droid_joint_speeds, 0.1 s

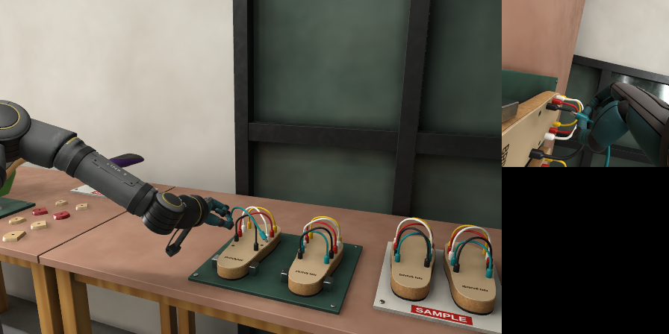R joints -33 48 -71 121 -29 -58 2, 555 -211 98, 59 -61 -52, 79 55 26, 1, tips 14 29 91, 16 46 92, 5 38 52. Torso joints 428. Base. Camera -231 -589 454, 89 38 -26, 39 -92 -1

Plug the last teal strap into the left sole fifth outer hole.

[0.06, 0.11, 0.10, -0.01, 0.08, 0.02, -0.11, 1.00, 0.000, 0.000, 0.000, 0.000, 0.000, 0.000, 0.000, 0.000, 0.000, 0.000, 0.000, 0.000, 0.00]
